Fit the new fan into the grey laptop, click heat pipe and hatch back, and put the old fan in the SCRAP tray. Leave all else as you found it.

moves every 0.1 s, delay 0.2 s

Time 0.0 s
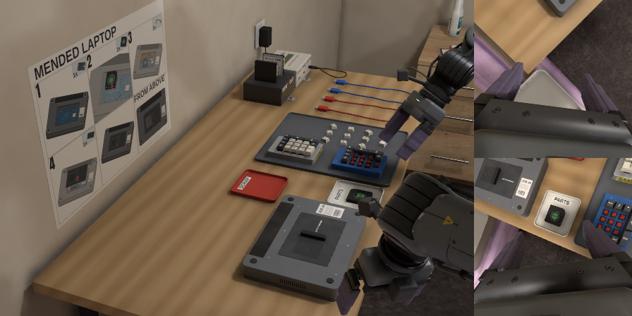C530 R592670552442579483485511598094e707610552 L557672430489593534597503523094e596596340

hold
R495500495500501500500
R488501488501504501500
R479502480502507501500
R472504472502508501500
R468504468502510502500e483520472
R467504467502511502500e482519469
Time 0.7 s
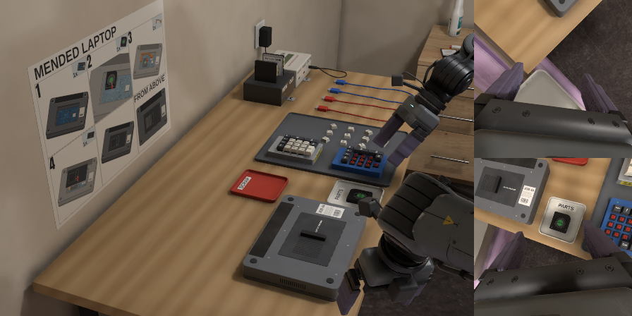C530 R585671545440579488492509599094e704613549 L558672430489594534597503523094e596596340

R468505467503511502500e481516472
R468506468503511502460e478512476
R468506468503511502460e474510480
R468506468503511502460e467505491
R468507468503510502500e461501496
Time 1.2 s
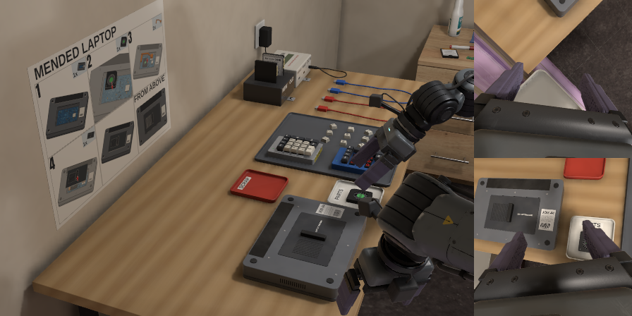C530 R569674529437577502510505599094e693622534 L557672430489594534597503523094e596596340

R468508469502509502460e457500492
R468509468502509502460e453498490
R469509468502509502473e452496484
R473507473502508501500e459496478
R479506479502506501500e469496477
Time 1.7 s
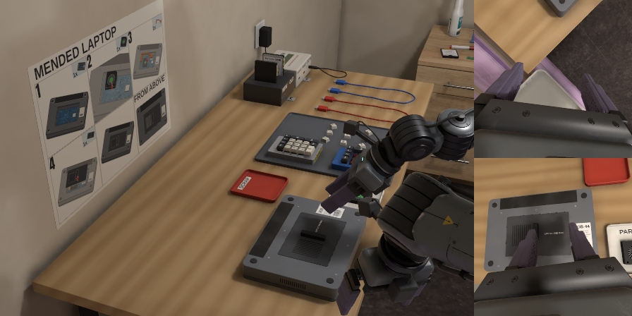C530 R551678511436575518529502596052e671623529 L557672430489594534597503523094e596596340

R488505487501504501500
R496502495
hold
hold
hold
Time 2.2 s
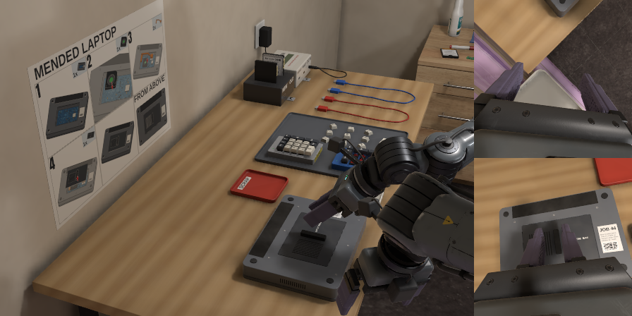C530 R542681501437573526538500592030e657621520 L557672430489593534597503523094e596595340

hold
R500499500
Re500506502 L500499500e498504499
Re500509503 Le497506499
Re500511504 Le497507499
Re500511504 Le497508499
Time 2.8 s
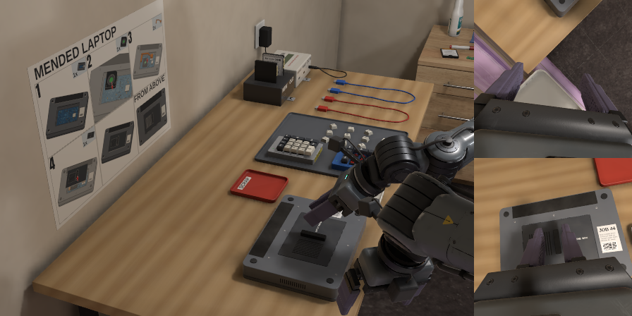C530 R542681501437573526538500593030e657622520 L557672430489593534597503523094e596596339

Re500513504 Le496510499
Re499515505 Le495511499
Re499516505 Le494512499
Re498517505 Le494513499
Re498518506 Le494513499
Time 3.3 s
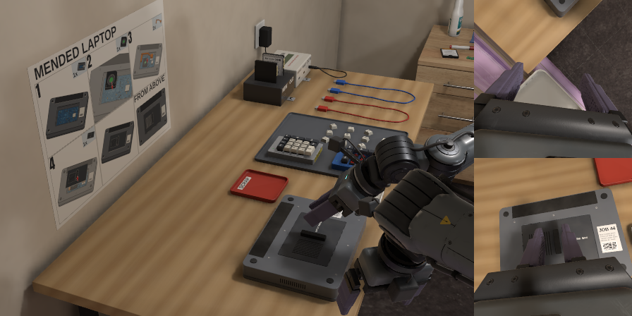C530 R542681501437573526538500593030e657629522 L557672430489593534597503523094e594601339

Re497518506 Le493514500
Re496518506 Le493514500
Re496517506 Le493514501
Re495516506 Le493514501
Re495516506 Le493514501
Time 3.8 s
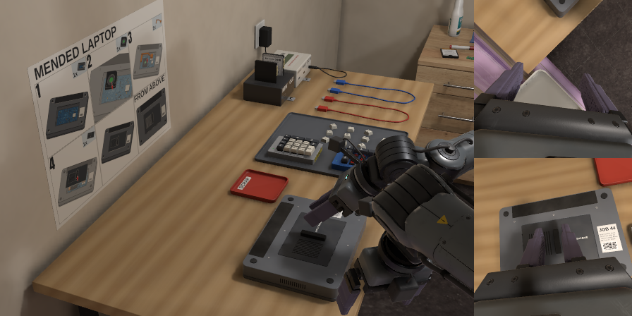C530 R542681501437573526538500593030e656639526 L557672430489593534597503523094e591608338

Re494516506 Le492514501
Re494516506 Le492514502
Re493516506 Le492514502
Re493516506 Le492512502
Re493513505 Le491507500
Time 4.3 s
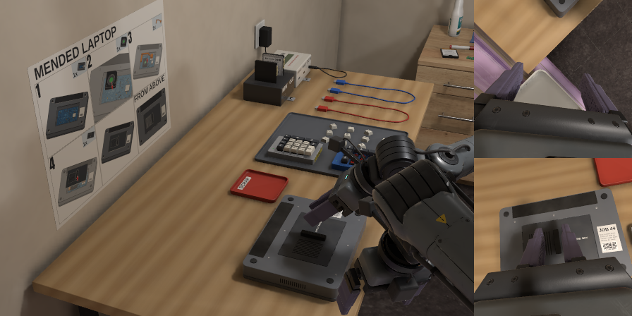C530 R542681501437573526538500593030e653648529 L557672430489593534597503523094e587616338

Re495510504 Le492502499
R500501500e496508503 L500501500e493500499
Re496506503 Le495500499
hold
Re498503501 L500501500e498500499
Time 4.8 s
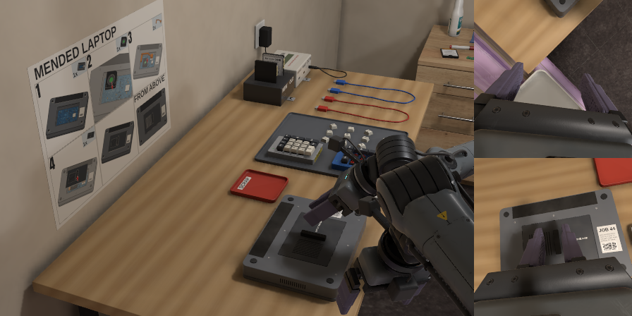C530 R542681501437573526538500593030e650655532 L557672430489593534597503523094e583619338

hold
hold
hold
hold
R500508501
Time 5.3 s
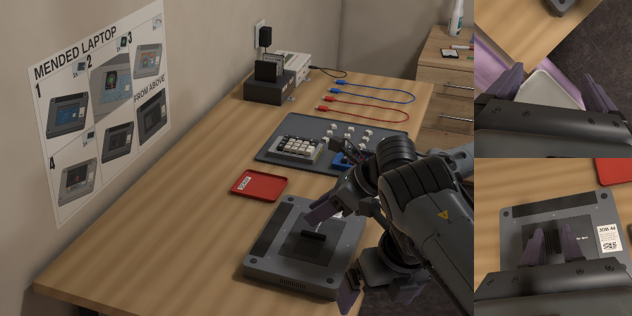C530 R542681501437573526538500593030e650656533 L557672430489593534597503523094e581619338

R499515501e503501502
R500518501501501500500e502500504
R500518502e502500503
R500516501e504501501
R500513500e504502499
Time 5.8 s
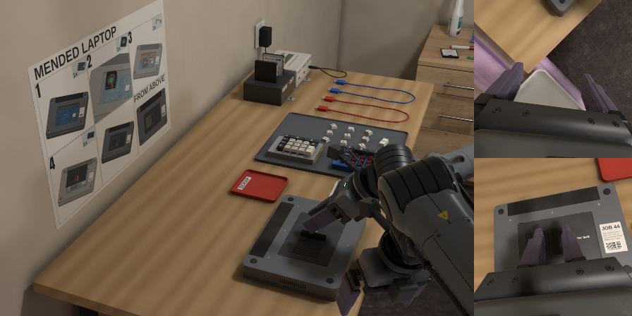C530 R542685502437573526538500592030e650657533 L557672430489593534597503523094e582619338

R500508500e503502498
Re502501499
hold
R500500500500500499470
hold
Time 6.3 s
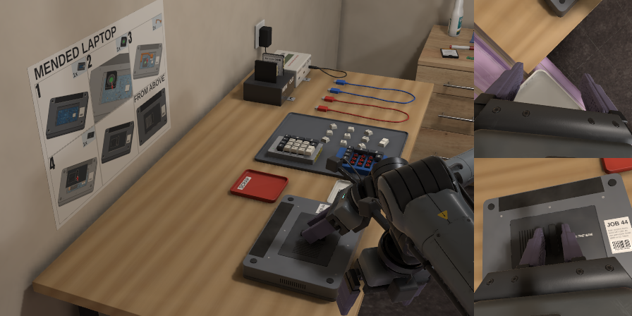C530 R541692502437573527539499592030e652657533 L557672430489593534597503523094e582619338

hold
hold
hold
hold
R500499500
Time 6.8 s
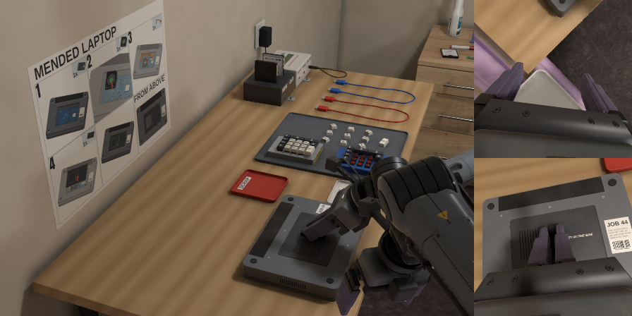C530 R541692502438573527539499592011e652657533 L557672430489593534597503523094e582619338

R500496500
R500494500
R500496500
hold
hold
hold
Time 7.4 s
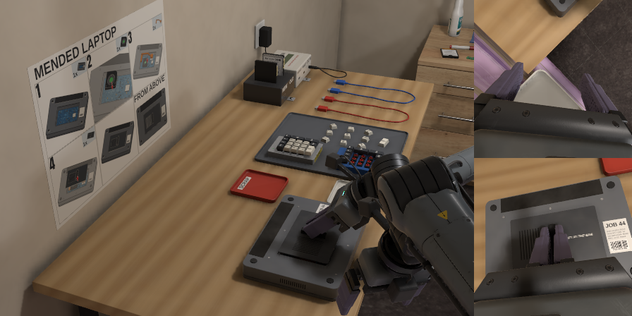C530 R541690502438573527539499592011e651657533 L557672430489593534597503523094e582619338

R494492503500498501500
R486484507500496500500
R472485513500494500500
R461490518500491500500e490501483
R457495521500490500500e483496487
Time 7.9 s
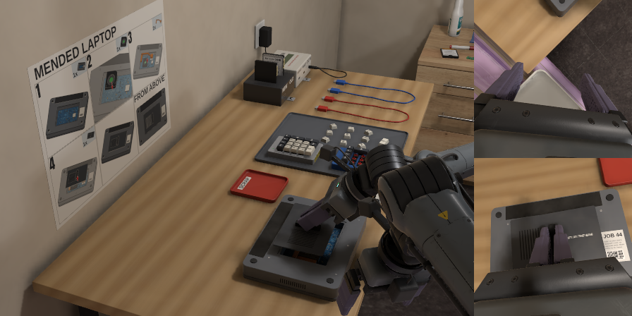C530 R539687503437573525536499593011e651657532 L558672430489593534597503523094e582619338

R456498522500491500500e476490491
R456500522500492500500
R456501521500492501500
R457506520500490501500e465474502
R461514519500490500500
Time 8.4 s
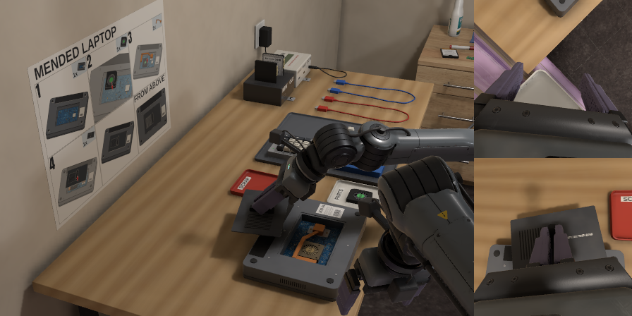C530 R513684516434574514519499598011e640653525 L557672430489593534597503523094e581619338

R473524513499492500500
R487531506500494500500e482482502
R496528502
R499518502500499500519
R500509501500500500500
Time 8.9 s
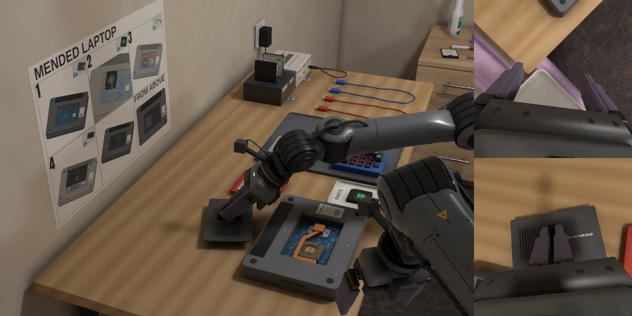C530 R498694522433574504505499600011e624640525 L557672430489593534597503523094e581619338

R500503501
hold
hold
hold
hold
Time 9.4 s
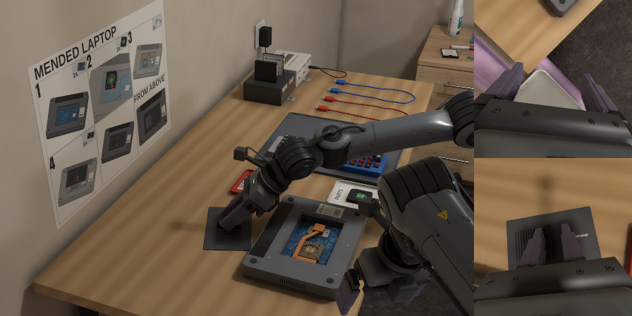C530 R498699523432574504505499600030e623639525 L557672430489593534597503523094e582619338

hold
R501491500500498500500
R502481499500495500500
R505476498500490500500
R509477495500484500506
R515481494500482500500
R518485493499481500500
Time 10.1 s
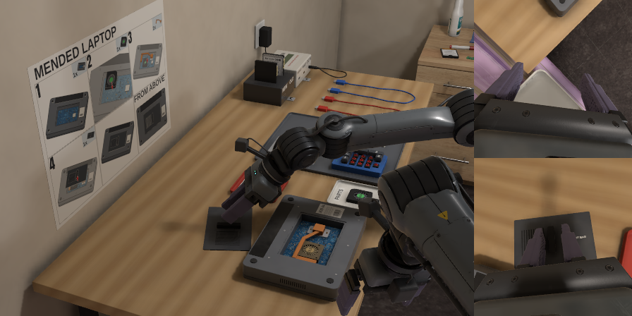C530 R499693522432574498496499600030e625640528 L557672430489593534597503523094e582619338

R521490493499481499500
R522493493499481500500
R525496492500481500500e507502509
R528497491500481499500
R530499490499481499500
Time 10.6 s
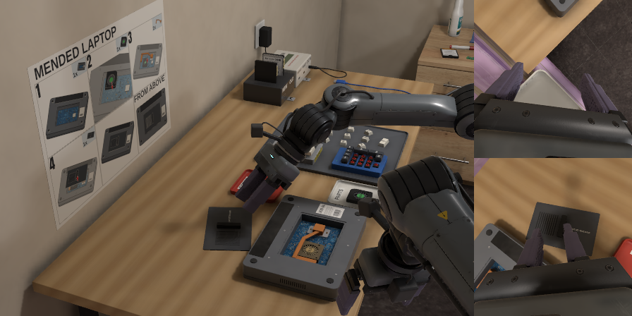C530 R509685518437573475463499593036e630640537 L557672430489593534597503523094e582619338

R531500491499481500500
R532500491499481500500
R532500491499481500500e506495517
R531500491499481500500e505490521
R529501492499481499500e502486521
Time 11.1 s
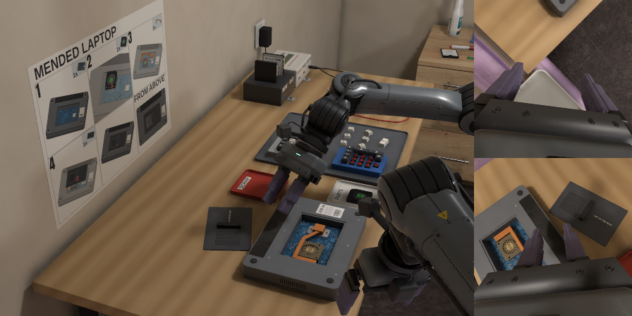C530 R526684514449574455433499574036e634641542 L557672430489593534597503523094e582619338

R525501493500481499500e498483519
R523502494500482499500e496482517
R522503495499486500500e501487514
R521505496499490500500e506494511
R514505497e504498507
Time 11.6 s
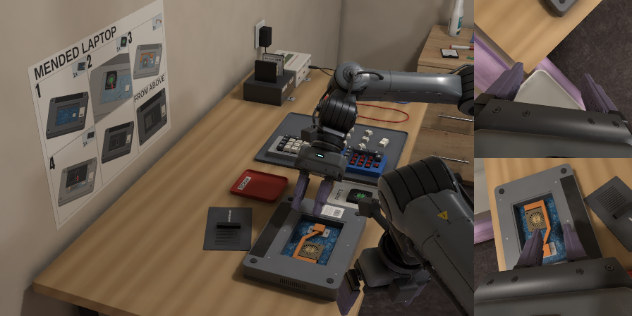C530 R541685509468574440412500547036e635634553 L557672430489593534597503523094e582619338

hold
hold
hold
R500509500
R500518500e499498501
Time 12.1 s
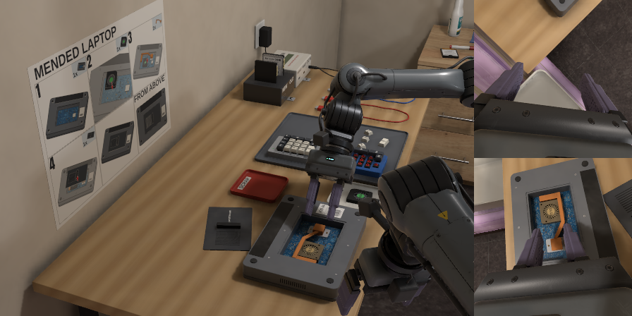C530 R547686508473573437408500539036e638633556 L557672430489593534597503523094e582619338

R500520499e498495503
R500516501500500500500e498495503
R500510501e499498502
hold
hold
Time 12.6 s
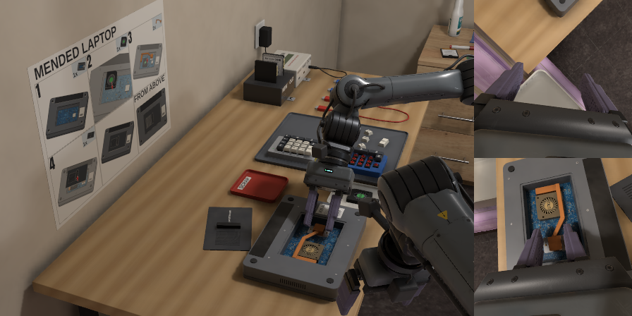C530 R547694508474573437408500539036e637632557 L557672430489593534597503523094e582619338

R500500500500500500464
hold
hold
hold
hold
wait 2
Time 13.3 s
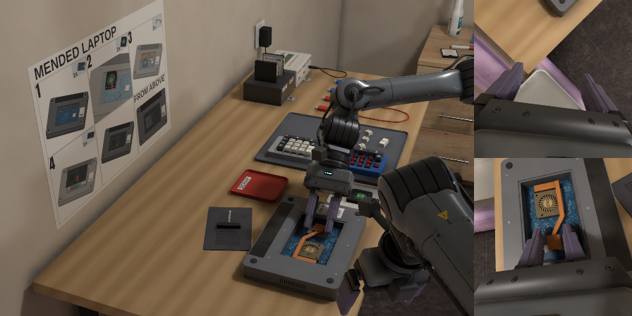C530 R547695508474573437408500539026e637631557 L557672430489593534597503523094e582619338

hold
R500499500
R500496500
R500493500
hold
Re500496503
hold
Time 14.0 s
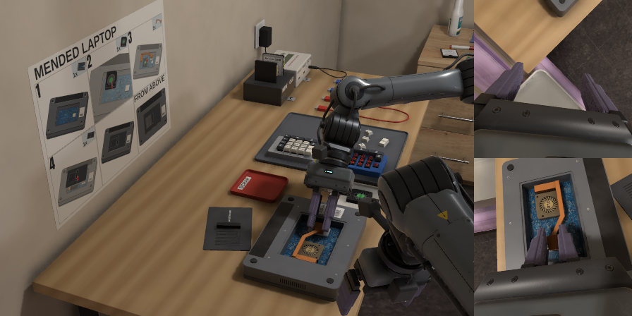C530 R547694508474573437408500539021e637631557 L557672430489593534597503523094e581619338

hold
R499489500500501500500
R497478499500502500500e501489510
R485477495500507500500
R473482490500512500500
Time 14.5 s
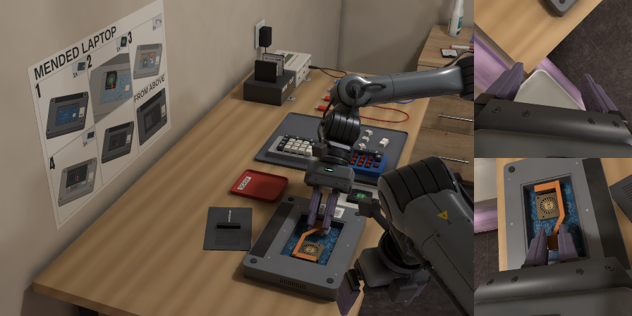C530 R547693508474573437408500539021e637630559 L557672430489593534597503523094e582619338

R466488484499516500500
R463494484500517501500
R459498484500518501500
R455499482500518501500
R453500481500518500500
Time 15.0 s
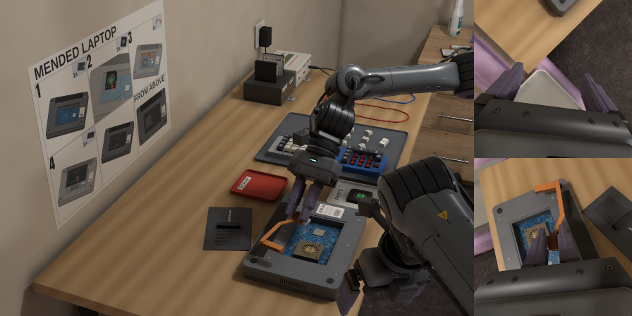C530 R532683502460573445419500559021e632628555 L557672430489593534597503523094e582619338

R453500481500518500500
R456501482500518501500
R459504483500518501500
R463509486500518501500
R469516488501517501500
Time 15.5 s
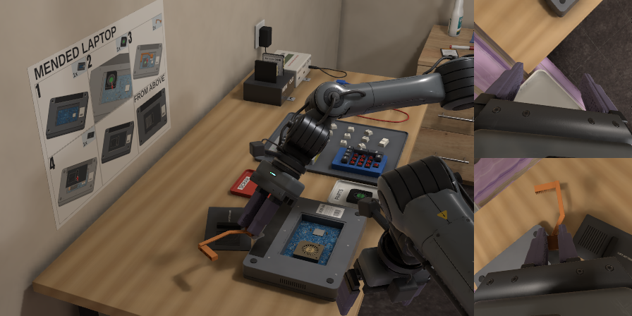C530 R507683492444573461444501583021e619626538 L557672430489593534597503523094e581619338

R480525493501514500500
R489531497500511500500
R496528501500506501500
R500520501501502501515
R500510501
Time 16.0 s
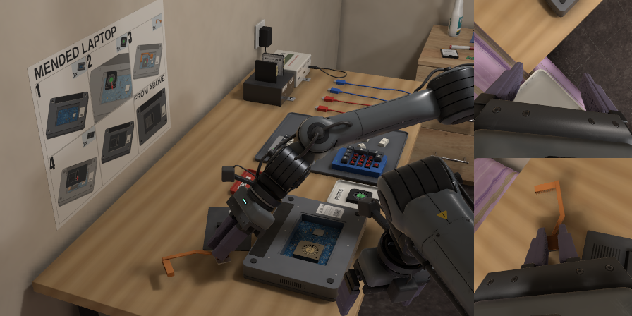C530 R494692487436573477467501594021e610623516 L557672430489594534597503523094e581619338

hold
hold
hold
hold
R500490501500501500500
R502480501500503500525
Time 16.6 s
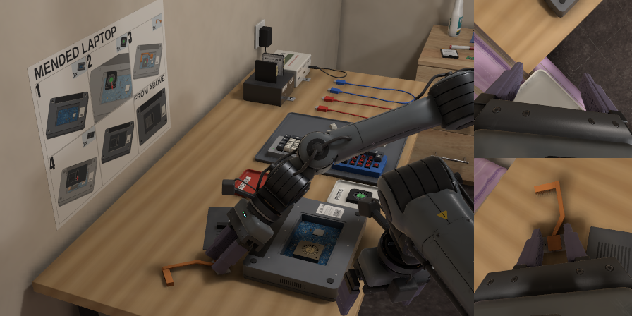C530 R493699487434572479470500596036e609623511 L557672430489593534597503523094e582619338

R509476503500508499500
R517476504500512499500e520522529
R523479504500514500500
R529486505500515500500
R536492507500516500500
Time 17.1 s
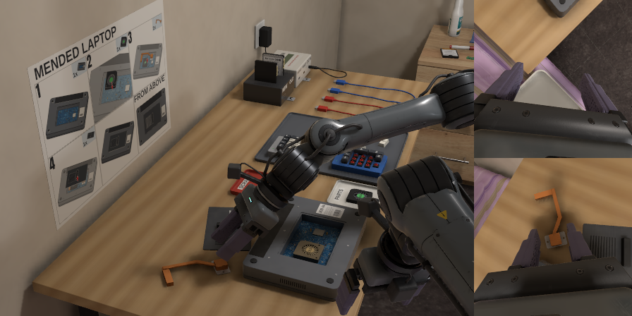C530 R497689488433573487481500598053e616630524 L557672430489593534597503523094e582619338

R542496508500517500500
R546500507500517500500
R547501507500516499500
R544502507500516499500
R538503506500517500500
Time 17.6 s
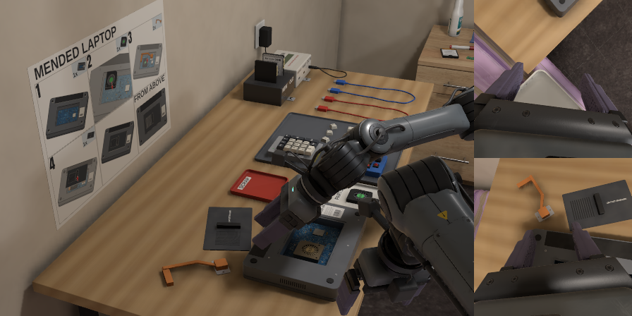C530 R518684492432573508512500599061e630642535 L557672430489593534597503523094e582619338

R531504505500514500500
R525506504500509499500
R517506503500505499500
R507504501
hold
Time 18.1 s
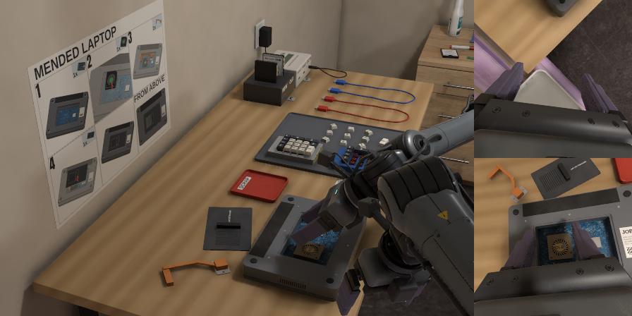C530 R536685495436573524536501593061e640646541 L557672430489593534597503523094e582619338

hold
R500500500
R501506500
R500515500
R499521500
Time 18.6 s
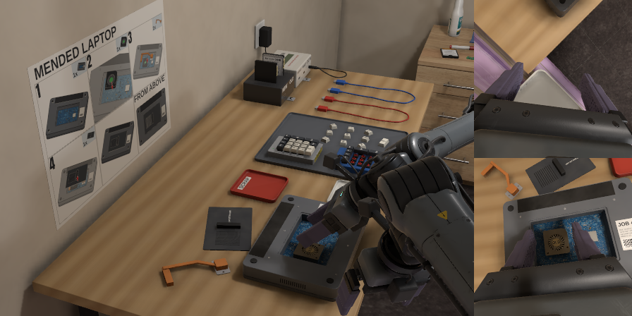C530 R539686495437573526539500592061e640646542 L557672430489593534597503523094e582619338

R500521500
R500515500
R500506500501500500500
hold
R500500500
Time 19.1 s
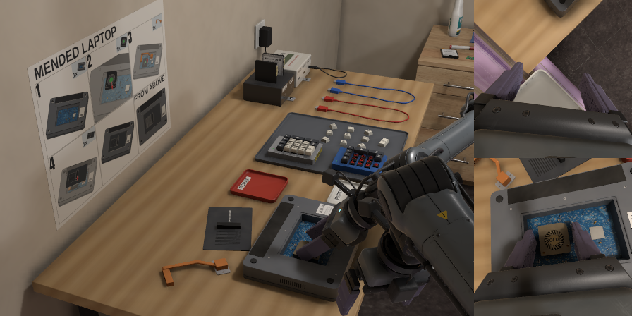C530 R539696495437573526539500592061e639645543 L557672430489593534597503523094e582619338

R500501500500500500460
R500500500500500500460
R500500499500500500460
hold
R500500500
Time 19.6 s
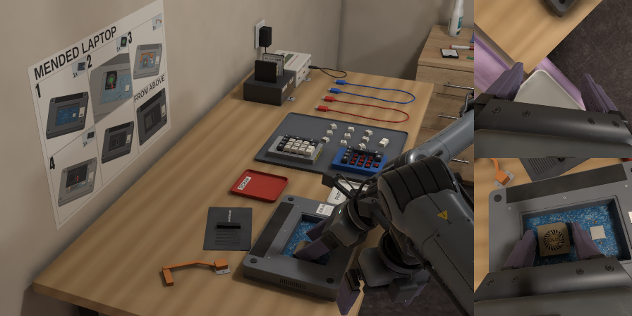C530 R539696495437573527539499592061e639645542 L557672430489593534597503523094e582619338

R500499500499500500460
R500499500499500500490
R500499500500500500490
R500498500500500500490
R500494500
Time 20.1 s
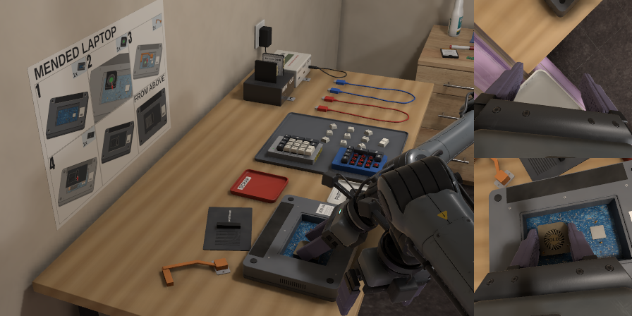C530 R539696495438573527539499592049e639645542 L557672430489593534597503523094e582619338

R500494500
hold
hold
hold
hold
hold
